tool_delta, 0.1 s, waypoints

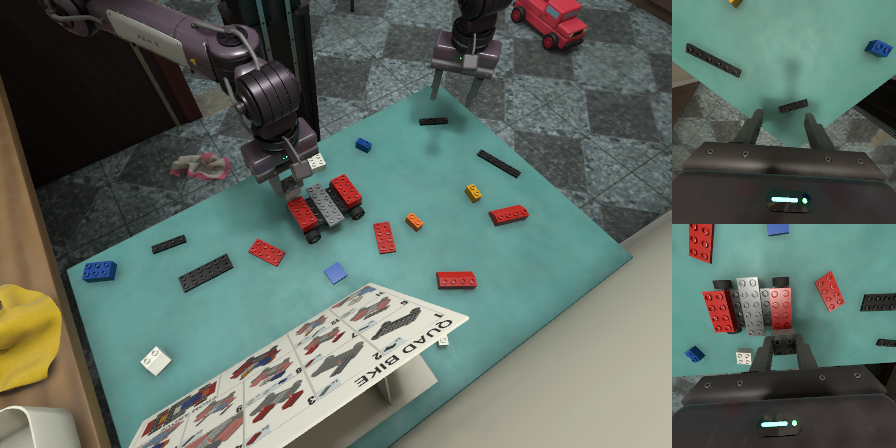R -98 554 379, -1 100 0, -84 -1 -55, 31. L 223 548 586, 0 100 0, -95 0 32, 60. Base. Camera 644, -2 88 47, 100 2 0

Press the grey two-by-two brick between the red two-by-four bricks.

R537456513501500502489 L500499500500500500500 B500500500
